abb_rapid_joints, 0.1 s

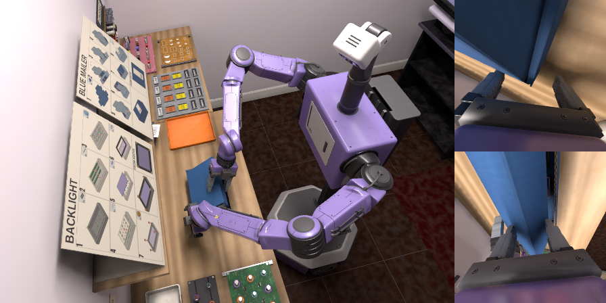R joints 111 20 67 102 -76 -62 9, 523 32 130, 35 25 -90, -93 2 -36, 57. L joints 101 29 58 77 -60 -45 55, 654 112 52, 34 -33 -88, 1 94 -34, 94. Torso joints 726. Base. Camera 557 615 1184, -8 -57 -82, -97 23 -6
T_ROB_R: MoveAbsJ [111.3,20.5,67.1,101.6,-75.7,-62.3,9.2], vmax, fine, tool0;
T_ROB_R: g_MoveTo 56.8;
T_ROB_L: MoveAbsJ [101.2,29.4,58.1,77.2,-59.5,-45.5,54.9], vmax, fine, tool0;
T_ROB_L: g_MoveTo 94.0;
Set_torso [726.2];
Set_base [0.0,0.0,0.0];

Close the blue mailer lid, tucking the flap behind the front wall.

T_ROB_R: MoveAbsJ [111.5,20.4,64.8,106.4,-88.3,-60.2,18.0], vmax, fine, tool0;
T_ROB_R: g_MoveTo 53.5;
T_ROB_L: MoveAbsJ [101.1,29.3,58.1,77.1,-59.5,-45.5,54.8], vmax, fine, tool0;
Set_base [-0.1,0.0,0.0];
